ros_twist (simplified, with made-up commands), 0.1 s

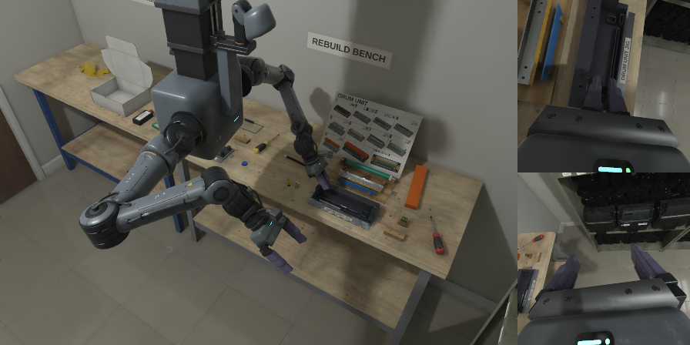R 484 -380 423, 77 0 -64, 0 -100 0, 94. L 406 258 80, 59 -9 -80, -16 -99 0, 15. Base. Camera 690 -1013 1316, -32 67 -67, 91 42 -2

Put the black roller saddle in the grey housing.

right_twist: {linear: {x: 0.000, y: 0.000, z: 0.000}, angular: {x: 0.00, y: 0.00, z: 0.00}}
right_gripper: {position: 0.094}
left_twist: {linear: {x: -0.004, y: 0.006, z: -0.052}, angular: {x: 0.00, y: 0.00, z: 0.00}}
left_gripper: {position: 0.000}
cmd_vel: {linear: {x: 0.000, y: 0.000}, angular: {z: 0.00}}
